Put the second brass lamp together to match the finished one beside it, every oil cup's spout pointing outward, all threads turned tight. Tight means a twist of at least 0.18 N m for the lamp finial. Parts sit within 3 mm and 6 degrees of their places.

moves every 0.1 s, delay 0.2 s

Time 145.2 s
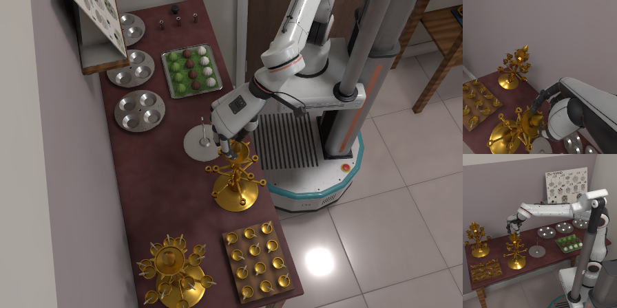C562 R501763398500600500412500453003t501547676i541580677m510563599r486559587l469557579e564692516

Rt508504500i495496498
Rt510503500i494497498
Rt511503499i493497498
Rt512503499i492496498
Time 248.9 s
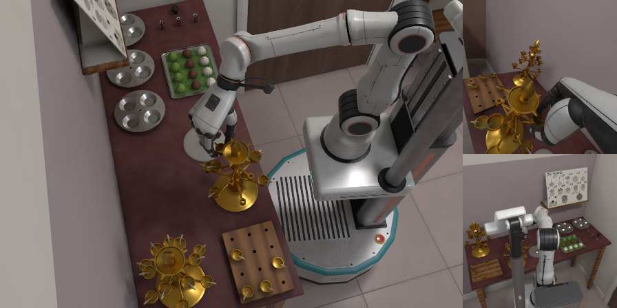C562 R491783409510598486431497428017t522540677i522593678m509562595r486559584l470557576e602691438

Rm500498505r500499506l501498504
Rm500498506r500499507l501498504
Rm500499505r500499506l501499503
Rr500500503l500500503
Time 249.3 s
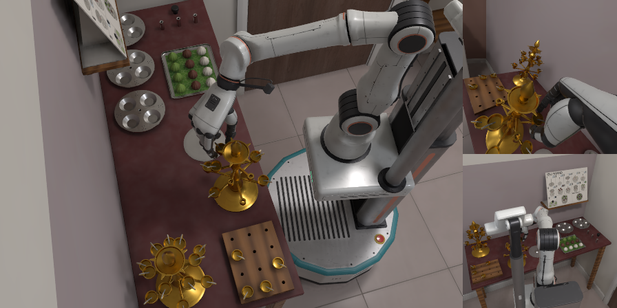C562 R491783409510598486431497428021t521537677i522596678m509561599r486558589l470556580e602691438

R501499501m500501503r500500502
R501497501l500500502
R500494500m499501502l500500502
R496490500500502500500m499501502
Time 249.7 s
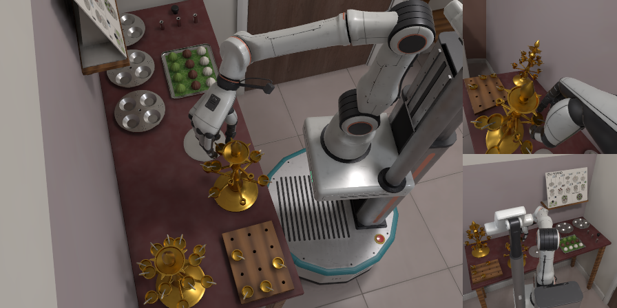C562 R491783409511598486431497428021t522537677i522596678m509561603r486557593l470555583e602691438

R490486500501503500500
R480485496503506500500
R471488490505511500500
R467491480507513501500
